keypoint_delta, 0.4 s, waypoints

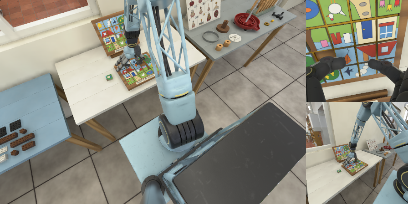R -152 755 710, -9 100 -2, -93 -9 -35, 47, tips 0 -36 158, 30 125 157, 0 34 161, -30 120 161. Camera 803, 0 89 46, 100 0 0

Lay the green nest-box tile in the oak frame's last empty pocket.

R431495464513500471498502544t500500500i500499500m500500500r500505496
